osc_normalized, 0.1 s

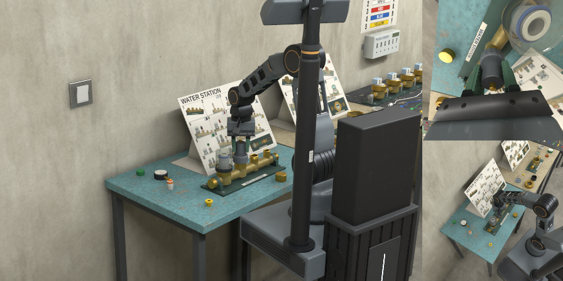R 425 10 125, 0 0 -100, 58 82 0, 35. Camera -1162 1212 885, 78 -53 -35, -56 -83 0

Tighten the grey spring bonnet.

[0.005, -0.004, -0.001, -0.001, 0.000, -0.324, 0.42]
